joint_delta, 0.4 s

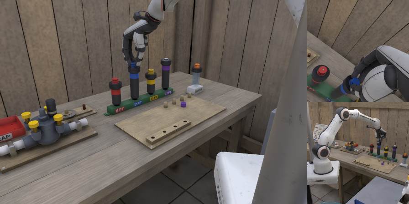R joints -35 33 79 13 35 -41, 647 484 986, 5 5 -100, 61 79 7, 13, tips 21 50 176, 34 86 178, 8 83 177, -14 61 80, -31 59 72. Torso joints 489. Base. Camera -270 280 1218, 90 12 -41, 13 -99 1

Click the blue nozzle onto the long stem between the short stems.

R500496498488515505501t500499500i500501500m500501500r499500500l501500500 T499 B500500500
